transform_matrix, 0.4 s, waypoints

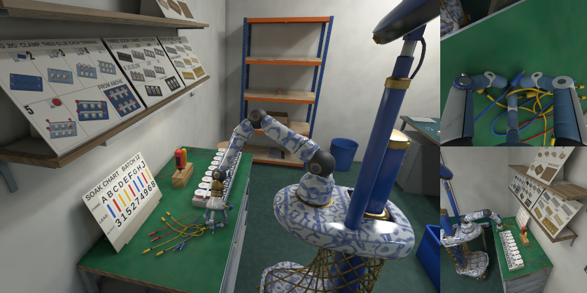R 496 123 7, -1 51 -86, 85 46 26, 23, tips 0 -21 133, 17 10 133, -17 7 132. Base. Camera 266 919 837, 21 -87 -43, -97 -24 0
matrix: -0.525 0.851 -0.008 0.496 0.731 0.455 0.508 0.123 0.436 0.261 -0.862 0.007; gripper: 0.023; thumb: 0.000 -0.021 0.133; index: 0.017 0.010 0.133; middle: -0.017 0.007 0.132
base: 0.000 0.000 0.000

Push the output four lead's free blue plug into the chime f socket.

matrix: -0.524 0.852 -0.014 0.503 0.726 0.455 0.515 0.118 0.445 0.260 -0.857 0.020; gripper: 0.033; thumb: 0.000 -0.024 0.134; index: 0.018 0.011 0.133; middle: -0.024 0.014 0.135
